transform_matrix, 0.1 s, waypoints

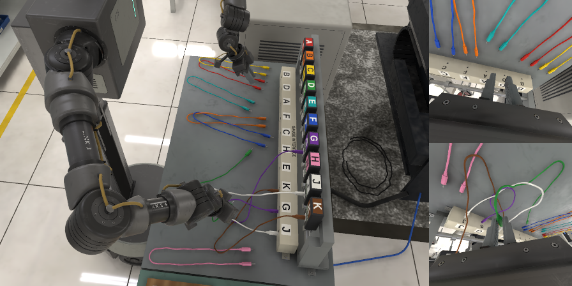R 463 -360 146, 29 40 -87, -82 57 -1, 11. L 512 214 137, 50 0 -87, 1 100 0, 22. Base. Camera 473 -879 1178, -6 59 -81, 99 11 1
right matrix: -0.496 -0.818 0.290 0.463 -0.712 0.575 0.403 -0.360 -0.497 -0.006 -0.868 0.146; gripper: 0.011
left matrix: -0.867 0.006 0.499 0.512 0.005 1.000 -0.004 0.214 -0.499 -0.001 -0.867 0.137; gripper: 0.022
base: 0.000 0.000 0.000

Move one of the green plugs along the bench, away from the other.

right matrix: -0.495 -0.820 0.289 0.464 -0.712 0.573 0.407 -0.355 -0.499 -0.004 -0.867 0.087; gripper: 0.000
left matrix: -0.867 0.006 0.499 0.512 0.005 1.000 -0.005 0.214 -0.499 -0.001 -0.867 0.137
base: 0.000 0.000 0.001
